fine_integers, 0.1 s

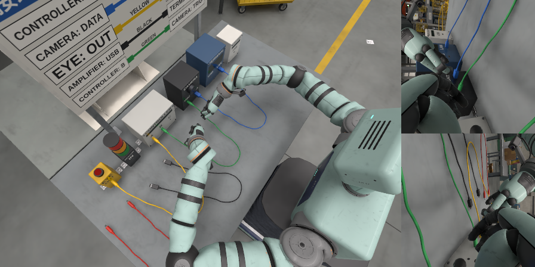R 602 -12 94, 55 15 -82, -26 97 0, 18, tips 14 18 91, 14 61 92, 6 37 62. L 580 113 90, 56 14 -82, -25 97 -1, 18, tips 14 -18 91, 14 -61 92, 6 -36 62. Base. Camera 377 329 821, 22 -32 -92, -79 -61 2
60217,-1151,9416,-3330,25118,1117,1827,1438,1801,9069,1406,6088,9181,559,3688,6225,57959,11330,9049,-3177,25070,896,1813,1401,-1784,9066,1421,-6084,9172,552,-3629,6218,0,0,0

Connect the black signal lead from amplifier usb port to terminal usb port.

59435,3760,9460,-3925,25032,1349,1874,1437,1777,9081,1383,6126,9145,561,3690,6236,56814,15208,8988,-3878,25077,1171,1822,1419,-1776,9073,1424,-6090,9168,555,-3630,6160,11,-3,0
